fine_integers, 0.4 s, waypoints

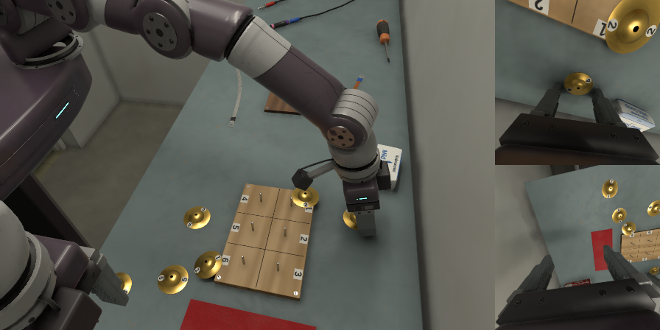R 401 -255 209, 0 0 -100, -1 100 0, 94. L 672 91 17, 23 4 -97, -15 99 0, 60. Camera 604 -309 555, -23 65 -73, 97 24 -9
40139,-25537,20863,-131,31382,-24,9400,67199,9096,1674,-2153,28948,302,6000

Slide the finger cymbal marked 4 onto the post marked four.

40132,-25543,20857,-132,31383,-29,9400,67051,9094,1363,-2151,28942,306,6000
